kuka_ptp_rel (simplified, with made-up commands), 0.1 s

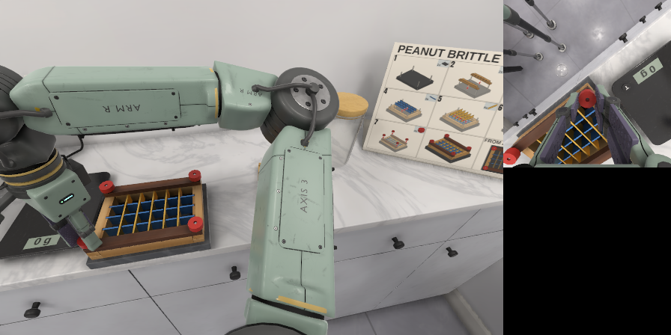R joints 7 111 -69 119 -60 94 -42, 412 330 85, -4 3 -100, 35 94 2, 25. Torso joints 614. Base. Head 9 43. Camera 238 12 449, 73 11 -68, 15 -99 0

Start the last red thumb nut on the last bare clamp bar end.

PTP_REL {A1 0.04, A2 -0.12, A3 0.33, A4 0.52, A5 -0.46, A6 0.04, A7 12.17}
GRIP(0.0)
